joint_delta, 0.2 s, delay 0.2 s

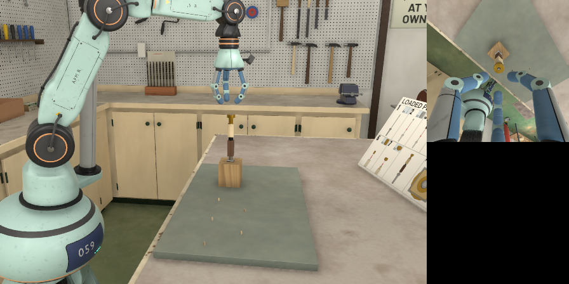R joints -45 15 75 -5 84 106, 364 340 1219, 0 -1 -100, 49 -87 0, 39, tips 0 -27 147, 24 14 147, -24 14 147. Torso joints 286. Base. Camera 753 -739 1397, -36 89 -27, 93 38 0

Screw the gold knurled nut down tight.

R494419576499506505501i500500500m499500500 B500500500
